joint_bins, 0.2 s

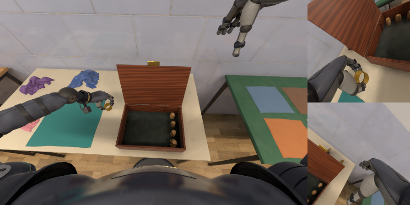R joints 117 58 -75 121 89 -98 62, 445 -218 537, 0 0 -100, 100 0 0, 96, tips 15 -12 123, 21 106 124, 4 106 125, -13 107 122, -28 104 102. L joints 39 72 -64 109 75 -37 -11, 464 284 131, 0 0 -100, -71 70 0, 35, tips 15 -21 124, 24 -70 125, 6 -71 125, -10 -42 56, -22 -42 51. Torso joints 807. Base. Head 0 57. Camera 120 0 705, 54 0 -84, 0 -100 0

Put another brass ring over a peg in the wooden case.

128 128 128 128 128 128 128 255 128 128 128 128 128 128 128 128 128 128 128 128 128 128 128 122 137 128 155 103 128 159 55 128 128 128 128 128 128 128 128 128 128 128 128 128 128 128 128 128 128 128 128 128
